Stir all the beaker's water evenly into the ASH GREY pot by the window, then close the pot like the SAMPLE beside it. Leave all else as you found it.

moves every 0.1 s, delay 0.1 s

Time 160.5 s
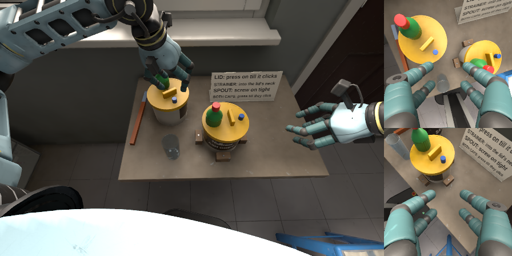C559 R568592308457581539567501574038t519472631i519527631m481527631r481472631e610594229 L487580336520596519596485475046t519531631i519469631m481469631r481531631e405547307

hold
hold
hold
hold
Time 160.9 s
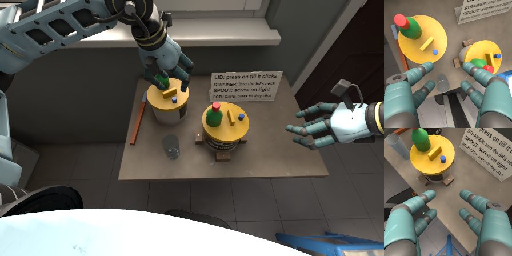C559 R568592308457581539567501574038t519472631i519527631m481527631r481472631e610594229 L487580336520596519596485475046t519531631i519469631m481469631r481531631e405547307

done
